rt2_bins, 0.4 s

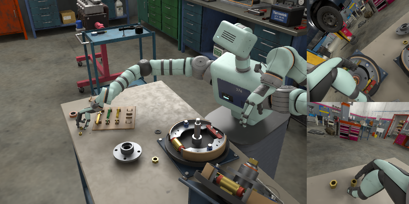R 735 -441 12, 48 22 -85, 43 -90 0, 15, tips 14 20 104, 13 59 105, 5 37 62. L 444 280 300, 0 1 -100, -100 0 0, 81, tips 13 10 103, 18 -89 104, 3 -90 105. Base. Camera 1151 668 814, -53 -68 -51, -77 63 -3

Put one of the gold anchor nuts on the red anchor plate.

0 128 128 128 128 128 128 237 128 134 128 128 122 128 128 128 128 128 128 128 128 128 128 0 128 128 128 128 128 128 128 128 128 128 128 128
